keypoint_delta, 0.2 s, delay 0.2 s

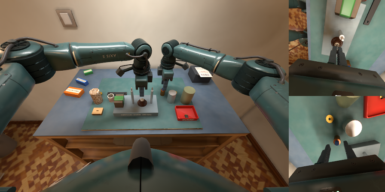R 111 408 474, 0 100 0, 1 0 -100, 43. L -12 371 374, 0 100 0, -2 0 100, 6. Base. Head -1 46. Camera 495, 0 72 69, 100 0 0

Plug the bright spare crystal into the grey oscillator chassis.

R500501500500500500500500500 L500515500500500495500500506 B500500500
